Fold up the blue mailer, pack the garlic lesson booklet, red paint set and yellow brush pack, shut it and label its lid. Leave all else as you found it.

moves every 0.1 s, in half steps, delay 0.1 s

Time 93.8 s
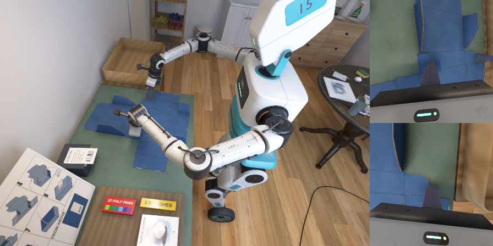C547 R463705482480598503517500598000e538628523 L455701414483589542507458591000e520636333

R499454486474500504500 L501512508
R496440476464500507500
R495442464462500507500 L500506504502500500500
R494454446464500507500
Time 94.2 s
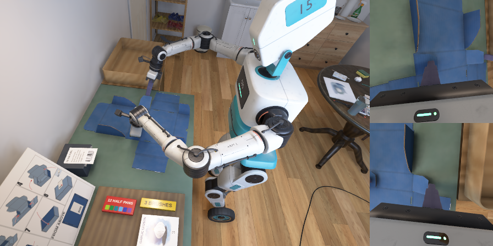C547 R463694478475595482517523596000e543627530 L455702415482589542506458591000e520636333

R491468431468498504500
R490494423476500504500e491508489
R490514421482500503500
R490528423
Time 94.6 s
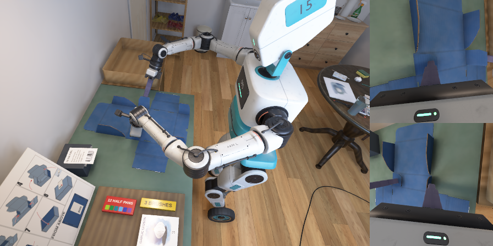C547 R461691462472589464516541590000e542630528 L455702415482589543506458590000e520636333

R490538429
R493550440
R495554456 L502506500
R496536476
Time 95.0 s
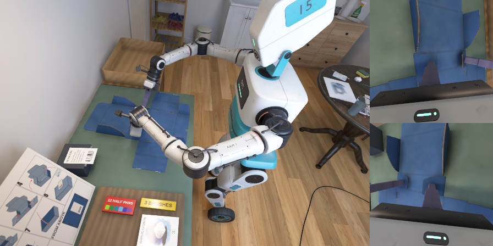C547 R459701449472589463516542590000e537635520 L455702415482588543507458590000e520636333

hold
hold
R500502500 L502504498498500498500
R501486512506500500500 L499488486492500499500
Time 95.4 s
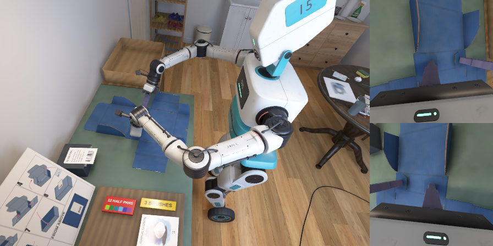C547 R459702448472589463516542590000e537635520 L455702415482589543507458590000e520636333

R502468528514500497500 L498468470486500499500
R503456538518500497500 L495454460482500501500
R505456540518500497500e500456504 L495454458480500502500
R506466548518500497500 L494466454482500501500
